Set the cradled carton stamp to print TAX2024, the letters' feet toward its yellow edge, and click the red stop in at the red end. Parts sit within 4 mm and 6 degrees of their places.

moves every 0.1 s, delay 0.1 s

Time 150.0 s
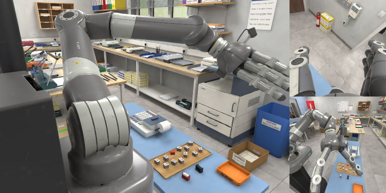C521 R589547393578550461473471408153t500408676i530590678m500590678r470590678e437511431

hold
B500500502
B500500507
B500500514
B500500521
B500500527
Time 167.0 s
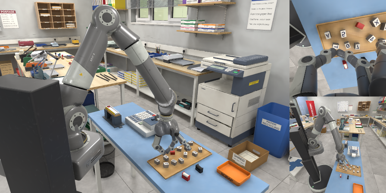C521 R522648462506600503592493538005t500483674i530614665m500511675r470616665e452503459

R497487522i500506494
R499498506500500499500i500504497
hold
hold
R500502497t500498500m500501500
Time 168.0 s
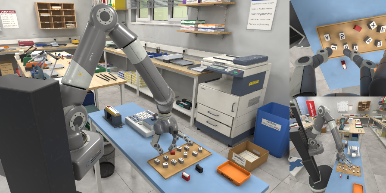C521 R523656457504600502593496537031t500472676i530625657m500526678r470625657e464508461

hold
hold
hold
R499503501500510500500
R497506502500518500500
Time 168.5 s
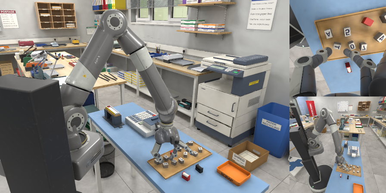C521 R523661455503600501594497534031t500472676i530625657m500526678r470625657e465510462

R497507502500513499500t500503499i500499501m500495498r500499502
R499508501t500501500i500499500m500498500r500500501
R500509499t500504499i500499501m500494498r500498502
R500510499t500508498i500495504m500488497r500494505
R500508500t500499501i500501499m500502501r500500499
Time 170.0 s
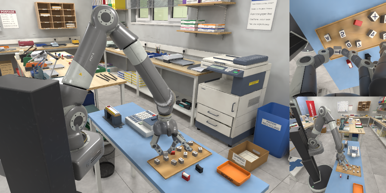C521 R521648463506600503597494523019t500477675i530611667m500519677r470613667e451503460

R490473551506494489500t500510497i500492505r500499501
R487479553509495487500t500509497i500492505m500486495r500499501
R484483552511495487500t500508498i500493504m500487496r500498501
R480486552512495488500i500494503m500488496r500497502
R478489552512495491500t500507498m500489496
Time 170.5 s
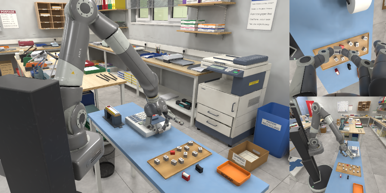C521 R515635491526595519590469530019t500477675i530600674m500519677r470608670e436496450

R476491551510495495500t500506498i500497501m500490497
R473492551507496498500t500505498i500497501m500492497
R470493551505495500500m500493498
R468495549504495502500t500504499i500501500m500494498r500503498
R467497546503495503500i500503499r500504497e488504515
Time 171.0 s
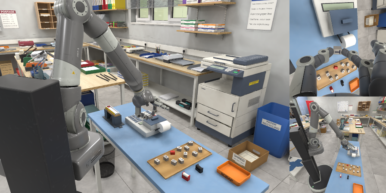C521 R500631520530589534585459533020t500477675i530595676m500520678r470606672e430496452

R464499545502495504500i500504498e486505517
R461499544501495505500r500504497e484507518
R460500542498495505500i500503498r500505496e482509521
R458502540494495506500t500504499i500503498m500495498r500506496e478513527
R457504539490495508500i500503498
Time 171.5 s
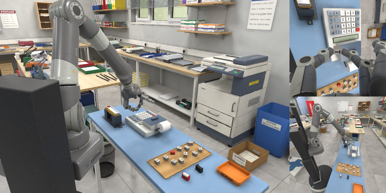C521 R479631544519592535585467540020t500477676i530600674m500520678r470606672e419501465

R455506538486495508500i500503498r500507495
R456508535484495506500
R457512531485495505500i500501500m500493498r500503498
R460516526487495504500t500505499i500498501r500502499
R473517517490496503500i500497502r500501499
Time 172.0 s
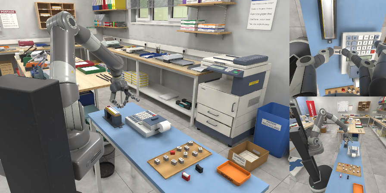C521 R454636563506599510584490554020t500477676i530603672m500520678r470610669e408516485

R487514508494498502500i500496502
R496508502t500504498i500498501m500494498
R500502500500500501500t500503499i500501499m500495499r500498501
Rt500502499i500505498m500496499r500499501
Ri500507496r500499500
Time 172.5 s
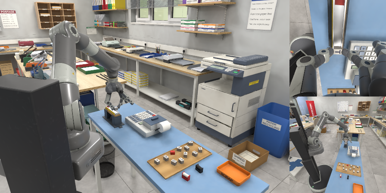C521 R448641566503600502582496557021t500477676i530600673m500521678r470609669e408520490

R500500500i500507496r500502499
R498501503i500505497r500504497
R497503505i500504498r500502498
R498505503501500499500i500502499r500504497
R499506501t500503499m500495498
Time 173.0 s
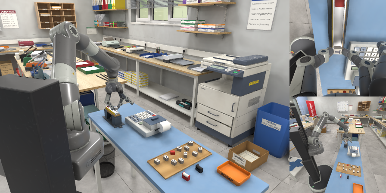C521 R448642567503600502582496557021t500477676i530610668m500521678r470609669e407521490

R500506500
R501507500i500499500
R500507500t500504499i500498501m500494499r500500499
R500507499i500497502m500493498r500498501
R500505500i500495503r500497502
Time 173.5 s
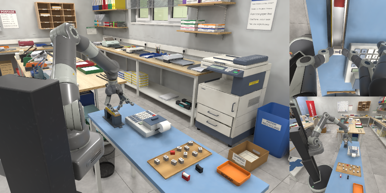C521 R447645567504600503582495557021t500477676i530608669m500520678r470614666e407523492

R500503500
R500501500i500498501m500495499r500504497
Rt500503499i500502499m500496499r500506496
Ri500505498r500507495
Rt500502499i500506496m500497499r500507494
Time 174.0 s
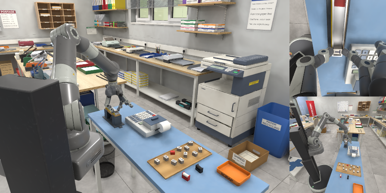C521 R447647567504600503582495557021t500477676i530605671m500520678r470611668e407523492

R501500499i500506496m500498499r500506495
R503501496i500506495r500506495
R504501494i500506496m500497499
R504500494t500504499i500502499m500493498r500505496
R503500496i500498502r500502499
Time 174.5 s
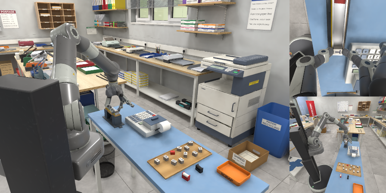C521 R449647566504600503582495557021t500477676i530615665m500521678r470615665e408522491

Rt500501500i500497502m500498500r500500501
R501500499t500499500i500499500m500501500r500499501
Rt500497500m500503500
R501499499t500496500i500501499m500504500
R500491500m500504500
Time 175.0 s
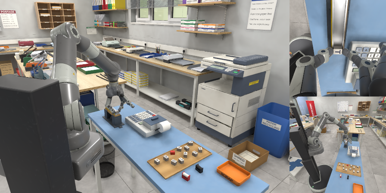C521 R449647565504600503582495557024t500475676i530613666m500522678r470613667e408522491

R501482499500501500500i500504497r500505496
R509475494500505500500t500498500i500508495r500507494
R519473487500510501500i500508494r500509492
R531477477501515501500i500506495r500509492e505485485
R540483469504519500500i500503497r500509492
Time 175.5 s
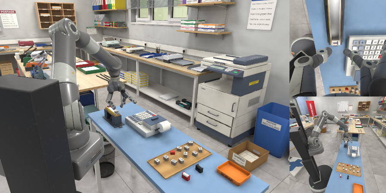C521 R455636561504600503588495547031t500472676i530620661m500526678r470616664e410515484

R542488464507520498500r500507494
R543492460510518497500i500505496r500506494
R541495458513517496500i500505496r500503497
R539497456514517495500i500505496r500505496
R537498453513516494500i500502498
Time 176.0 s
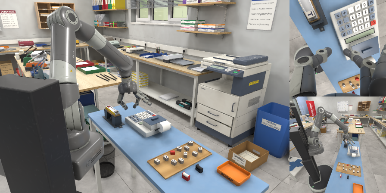C521 R479631540511597520598486512031t500472676i530623659m500526678r470619662e417502467

R535500452511515494500r500505496
R532502451507515496500r500504496
R531504450504516497500r500502498
R528506450502516499500
R525508449501516500500
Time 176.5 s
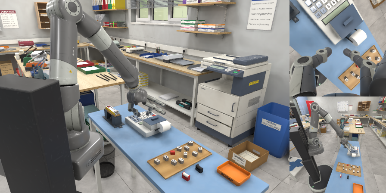C521 R497631513526592529596479480031t500472676i530624657m500526678r470624657e426495451

R523510448499516502500
R520512448497517504500
R517516449495519507500e504507519
R515519449493520510500e507512533
R512524452493521512500e515518542
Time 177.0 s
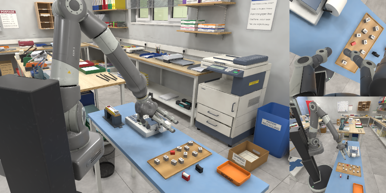C521 R508638483526595516585486449031t500472676i530624657m500526678r470624657e431497455

R510529456493521513500e524524547
R507536464493519513500e533530548
R504539473494516512500
R502532484495510508500
R501521493497504504500
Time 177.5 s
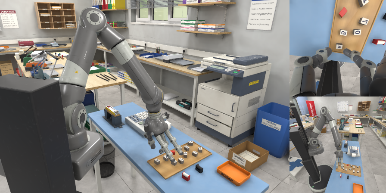C521 R512656463505600499565496424031t500472676i530624657m500526678r470624657e448512478

R499510499499501502500
hold
R500500500
hold
R500501500
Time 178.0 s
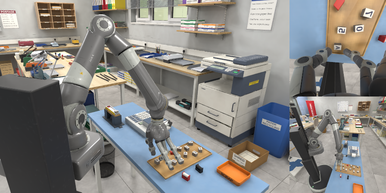C521 R512660462502600497563497422031t500472676i530624657m500526678r470624657e450514480

R501506500500499500500
R501511500
R501512500
R500511500
R500508500
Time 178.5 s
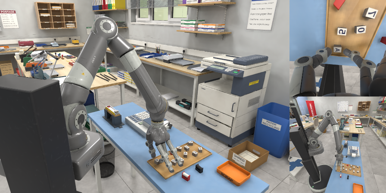C521 R512665462502600497564497423031t500472676i530624657m500526678r470624657e454517481

R500505500t500504500m500496500
Rt500505500m500495500
hold
Rt500503499i500499501m500495498
R500498500t500509497i500494505m500486495r500494505
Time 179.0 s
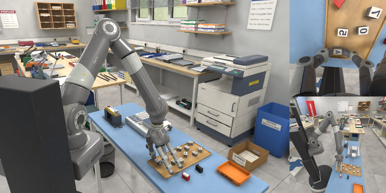C521 R512667462502600497564497423023t500476676i530624657m500522678r470624657e455518481

R500491500t500512496i500493506m500481493r500493506
R500481501500499500500i500492506m500483494r500493506
R499468505500497500500i500492506m500485494r500492506
R499460511500494500500t500510497i500492506m500486495r500492506
R498458524500486498500t500509497i500492505m500487496r500492506
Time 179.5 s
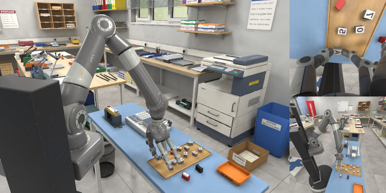C521 R512656464503600498566497425019t500477675i530614665m500519677r470615665e445510476

R496460537502480496500t500508497i500492505m500488496r500492505
R493466546504478493500i500492505m500489496r500492505
R490473550506478490500t500506498i500492505m500490497
R486480553508479487500i500492505r500494503
R482484555510481487500i500494503m500491497
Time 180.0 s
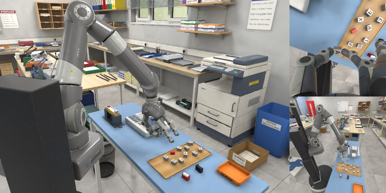C521 R509637487516598508588490454020t500477675i530602673m500520678r470604672e429499461

R479487555511483488500t500505498r500496502
R476490554511483489500m500491497r500495502
R473492553508484492500i500498501m500492497
R471493552505485495500i500497501r500496502
R468495553503484498500m500491497r500497501
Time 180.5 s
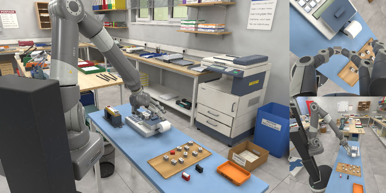C521 R496631517528591531596477482020t500477675i530597676m500520678r470597675e425496453

R466497551501484499500
R464499548499484500500t500507498m500490496
R461500547496485501500
R459502546492485503500e477516531
R458504545488484504500m500489496
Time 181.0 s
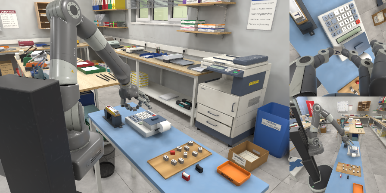C521 R476631544518592535597477511020t500477675i530594676m500520677r470594676e416501465

R457506542485482504500m500488496
R456508539484481503500t500508498
R457513535484481502500
R461517530486482502500
R474517520490488502500t500507498m500489497
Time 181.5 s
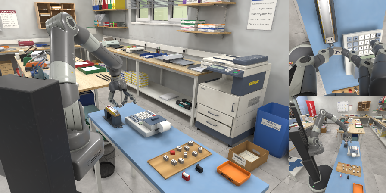C521 R452636565505599510587491549019t500477675i530594676m500520677r470594676e408517486

R488514510494494502500t500506498m500490497
R496508503t500505498m500491497
R499502500500499500500t500504499m500493498r500501500
Rt500503499i500502499m500494498r500503499
Ri500505498m500495498r500505498
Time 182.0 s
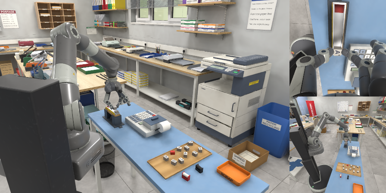C521 R446641569503600502582496557020t500477676i530594676m500520678r470595676e407522491

Rt500503499i500507497r500506497
Ri500507496r500507496
R500503500i500506497r500506497
R501507500t500504499i500502499m500493498r500502499
R501509500i500498501r500498501
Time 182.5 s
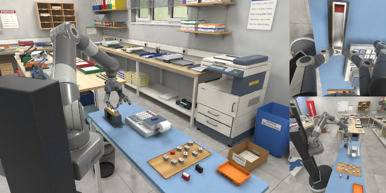C521 R446642569503600502582496557021t500477676i530604672m500520678r470603672e407522491

R500508500501500500500t500505499i500496502m500492498r500495502
R500507500i500496502r500495502
R500506500i500497501m500493498
R500506499t500504498i500499500m500495498r500501500
R501505499t500503499i500504498m500496499r500505498
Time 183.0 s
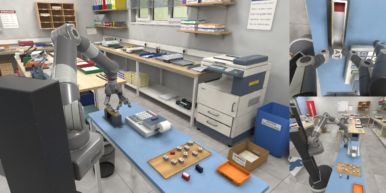C521 R446646569503600503582496557020t500477676i530599674m500520678r470598674e408524493

Rt500502499i500508496m500497499r500508496
R500501499i500510495m500497499r500509495
Ri500509495r500508495
Rt500503499i500505497m500495498
Rt500504499i500500499m500493498r500501500
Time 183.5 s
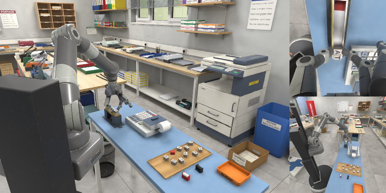C521 R446647569503600503582496557021t500477675i530610669m500521678r470609668e408524493

Rt500502499i500499501m500497499r500499501
R501500499t500499500m500501500
Rt500498500m500502500
Rt500497500m500503500r500499500
R500495500t500496500m500504500
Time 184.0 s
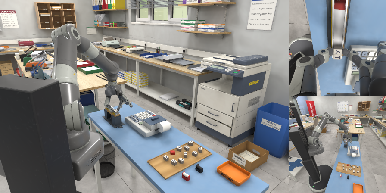C521 R447647569503600503582496557024t500475675i530610669m500522678r470609669e408524493

R500486500
R506477499500502500500i500507495m500503500r500508495
R517472496500505500500i500510493r500511492
R531474491501509500500t500499500i500509493r500512491e507490492
R545480485503513500500i500507494r500509493
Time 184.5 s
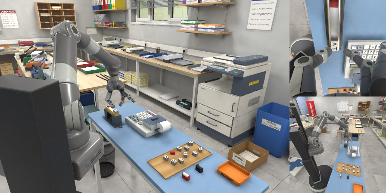C521 R454635567504600504586495550031t500472675i530617663m500526678r470618662e410519488

R553486480506514499500r500506495
R555490477511514497500i500508493r500504497
R554494473515513495500i500508493
R552497470516511493500i500505496
R551499468516511492500i500503497
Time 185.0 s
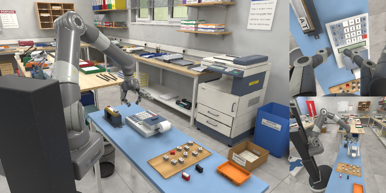C521 R484631554513596523595481525032t500472676i530624658m500526678r470625657e420508477

R550501466515511491500i500501499
R548502464512510492500
R547503462508510494500
R545505461504511496500
R543507459501511498500
